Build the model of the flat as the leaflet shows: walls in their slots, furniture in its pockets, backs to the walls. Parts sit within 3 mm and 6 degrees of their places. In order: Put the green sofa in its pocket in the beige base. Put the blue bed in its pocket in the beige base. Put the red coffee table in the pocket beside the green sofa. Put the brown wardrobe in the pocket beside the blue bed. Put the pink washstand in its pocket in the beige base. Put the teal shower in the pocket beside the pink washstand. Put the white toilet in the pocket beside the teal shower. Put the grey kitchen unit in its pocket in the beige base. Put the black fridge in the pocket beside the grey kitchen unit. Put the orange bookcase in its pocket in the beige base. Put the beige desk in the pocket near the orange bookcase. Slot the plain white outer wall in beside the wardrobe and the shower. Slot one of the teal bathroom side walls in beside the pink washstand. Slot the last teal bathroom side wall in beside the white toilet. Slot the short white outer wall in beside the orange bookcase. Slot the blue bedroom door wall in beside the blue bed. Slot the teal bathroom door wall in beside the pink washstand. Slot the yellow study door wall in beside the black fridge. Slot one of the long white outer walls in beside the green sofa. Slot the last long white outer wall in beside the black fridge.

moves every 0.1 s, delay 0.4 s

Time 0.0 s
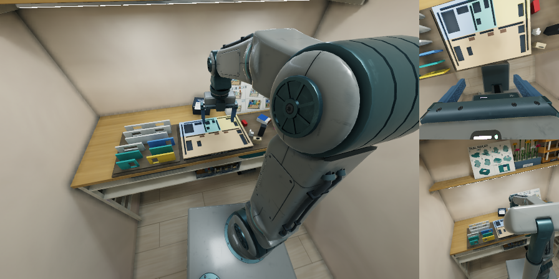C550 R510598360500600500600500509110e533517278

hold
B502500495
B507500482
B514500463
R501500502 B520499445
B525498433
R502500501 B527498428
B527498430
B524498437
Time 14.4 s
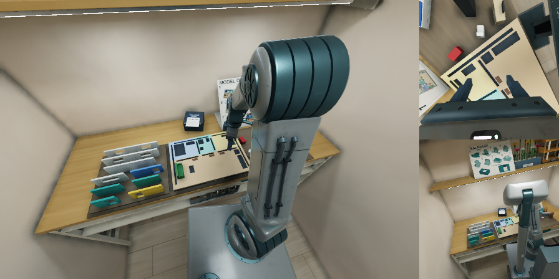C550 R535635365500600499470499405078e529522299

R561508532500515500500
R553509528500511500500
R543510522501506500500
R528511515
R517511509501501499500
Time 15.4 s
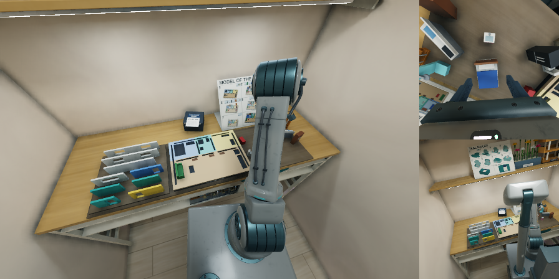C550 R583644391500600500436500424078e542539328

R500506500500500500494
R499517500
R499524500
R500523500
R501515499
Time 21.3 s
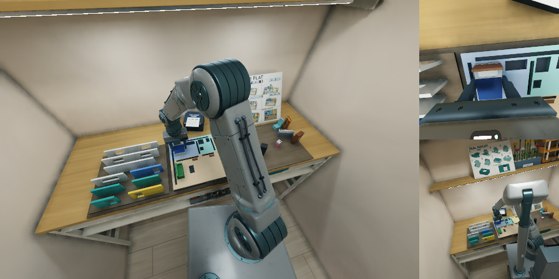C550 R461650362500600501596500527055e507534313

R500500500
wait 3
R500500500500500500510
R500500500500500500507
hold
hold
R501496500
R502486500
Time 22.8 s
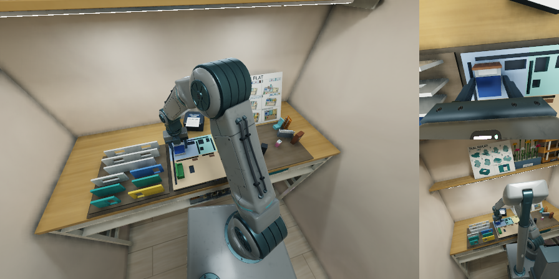C550 R463644362500600501596500527062e509532311

R567503514500496500500
R568504513500496500500
R568506513500496500500
R567505513500496500500
R567506513500496499500
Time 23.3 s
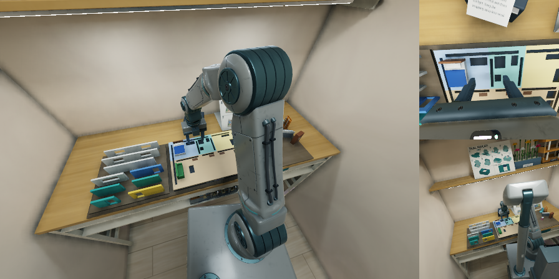C550 R490638368499600500595501532062e523526306

R567506514500496499500
R566507513500496499500
R561508512500496500500
R552509510
R540510508
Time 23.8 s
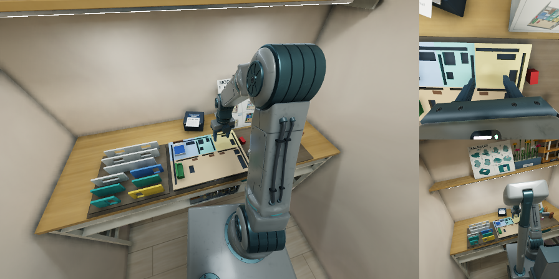C550 R524641375499600500592501539062e535526309

R525511505
R513509503
R504505501
hold
hold
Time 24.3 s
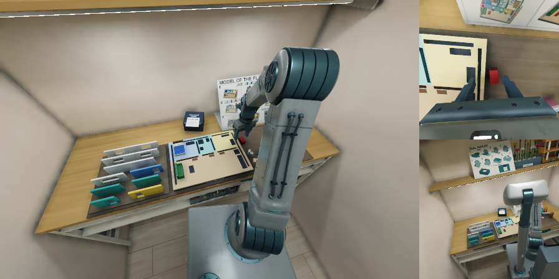C550 R548647380499600500591501542062e544529314

hold
R500507500500499500476
R500514500
R500517500
R500513501
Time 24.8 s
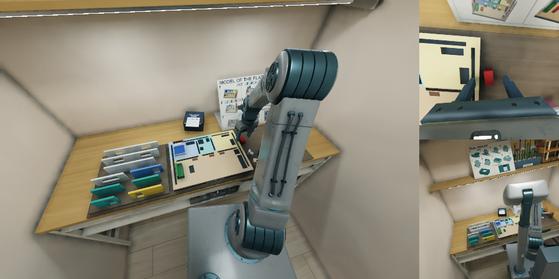C550 R549647380499600500591501542062e545530315

R500512500
hold
R500512500
hold
hold
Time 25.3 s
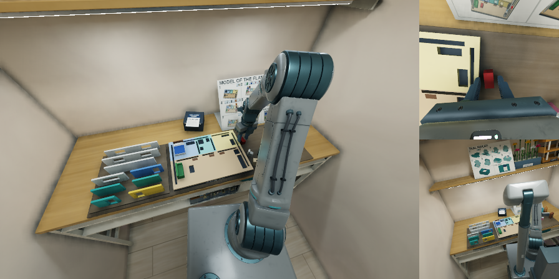C549 R549651381498600500590502543038e546531318

R500504500
R500497501501499498500
R500494501501491498500
R500492500501482498500
R501495500501471499500
R500498500500464500500
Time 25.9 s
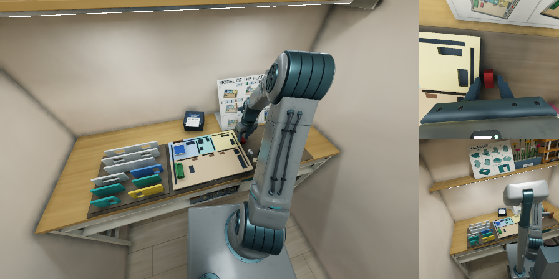C550 R549650380498600500590502543038e546531317

R500499500500460500500
R500499500500460500500
R500499500500459500500
R500499500500459500500
R500499500501459500500
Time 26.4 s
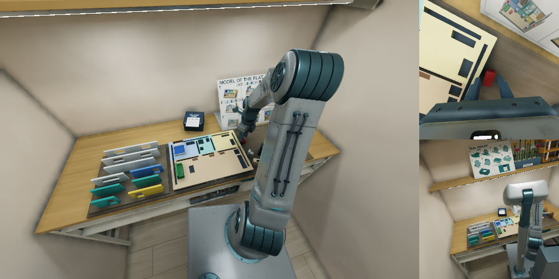C550 R549648381499600500558500581038e549530315

R500499500501460500500
R500499500500461500500
R500499500500464500500
R500499500500476500500
hold
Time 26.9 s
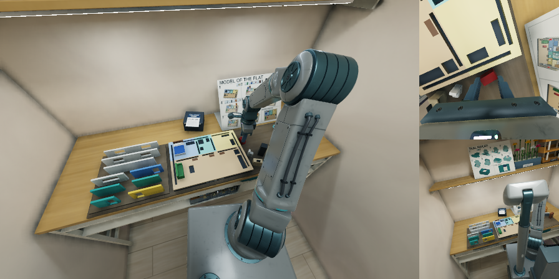C550 R549647381499600501484499599038e554531314

hold
hold
R500500500500500500517
hold
hold
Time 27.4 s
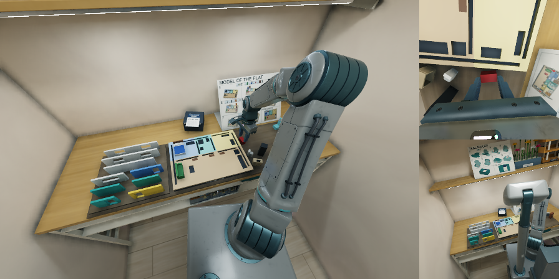C550 R549647381499600501457499590038e557531314

hold
R500504500
R500511499500501500500
R500516499
R500515499
R500510500
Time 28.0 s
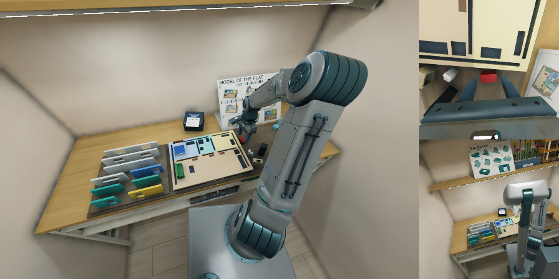C550 R549647381499600501457499590055e557531314

R500505500
hold
hold
hold
R500500500500500500476
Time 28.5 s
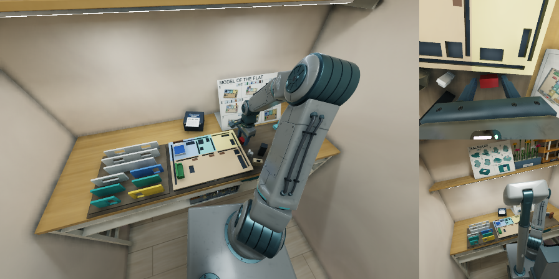C550 R549653380499600500458499591055e558534317

hold
hold
hold
hold
hold
R500489500
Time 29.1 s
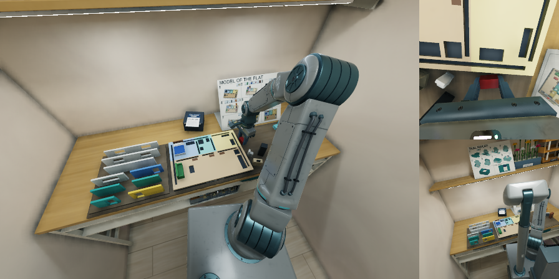C550 R549654380499600501458499591039e558534317

R498476499
R490462493
R479457485500501500500
R463466475500502500500
R451481467500503500500
R445496463499504500500
R444502462499504500500
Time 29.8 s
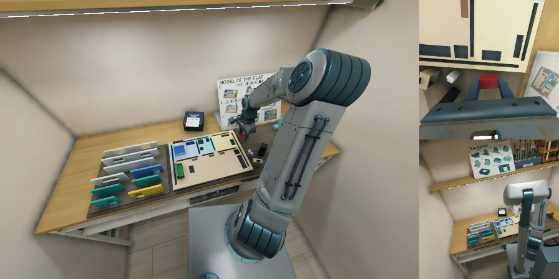C550 R545641378499600501458499591039e554528308

R444505461499504501500
R444505461500505501500
R443505461500505501500
R444505462500504500500
R445507462499504500500
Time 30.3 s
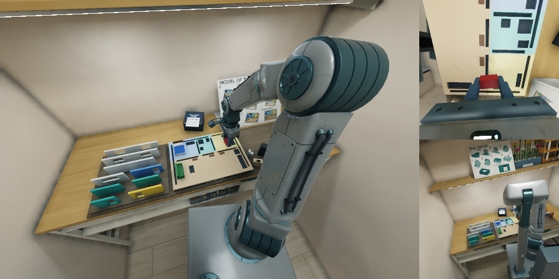C550 R519637359500600501464499593039e541521296

R447508464500504501500
R454510469500503501500
R463511475
R477512485499501500500
R489512492
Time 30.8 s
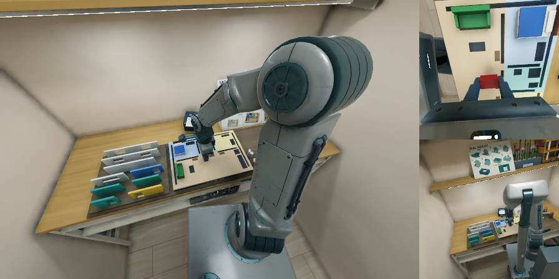C550 R491640340500600501472499596039e532520292

R497508498
hold
R500500500
hold
hold
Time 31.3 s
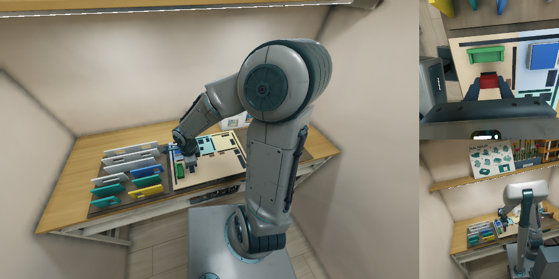C550 R480646332499600500473500596039e528522297

R500501500
R501503500
R501505500
R501506500
R500506500
R500506500
R500506500
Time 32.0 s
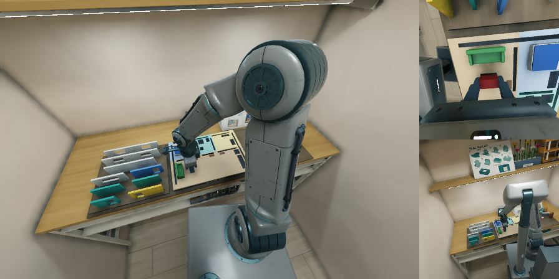C550 R480647332499600500473500596039e527522298

R500506500
R500505500
hold
hold
R500500500
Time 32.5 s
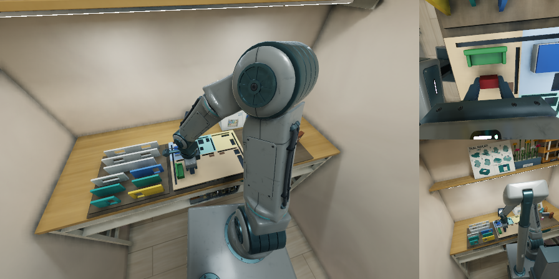C550 R480650332499600500473500596039e526523301

hold
hold
hold
R500500500500500500525
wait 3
R500498500
R501490500
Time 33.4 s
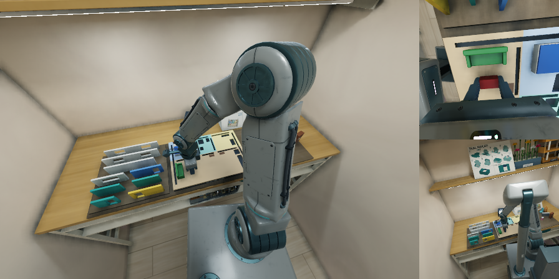C550 R480650332499600500473500596063e526523301

R503480501
R516469505500501500500
R532463510500503500500
R548469516500507500500
R558481518500511500500
R563492520500515500500
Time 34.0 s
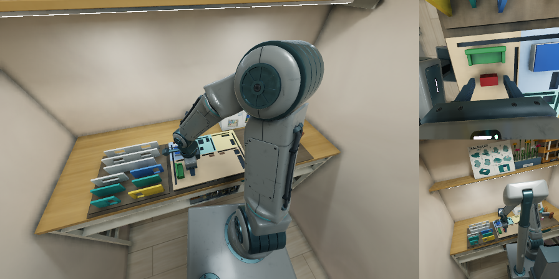C550 R481645333499600500473500596064e529521294

R564495521500517500500
R564497521500519500500
R564498522500519499500
R565498521500519499500
R565498521500518499500
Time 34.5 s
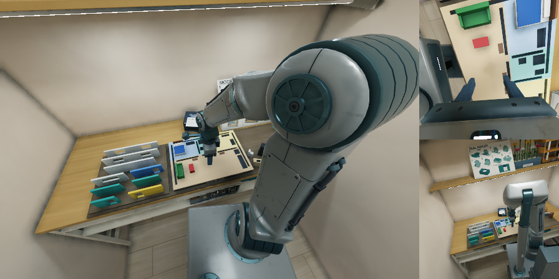C550 R507634341499600500490499600064e535517280

R564498521500519500500
R564498521500519500500
R564498521500519499500
R564498521500518499500
R564498522500518499500
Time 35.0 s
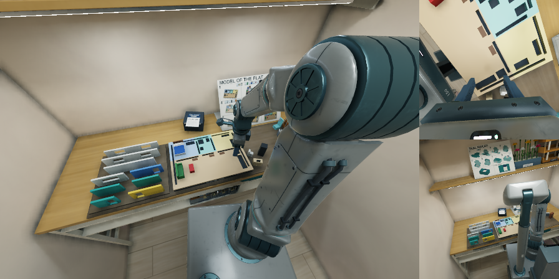C550 R539633352499600501523500597064e541518285

R564498521500519499500
R564498521500519499500
R564498521500519500500
R564498521500518500500
R564498521500518499500
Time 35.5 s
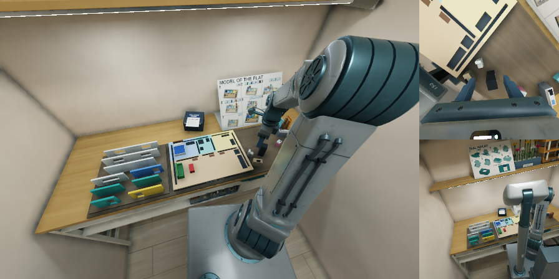C550 R572631363499600500553500585064e552522296

R562499521501516499500
R560501520501513500500
R552505517500508500500
R542509514500504499500
R526511509
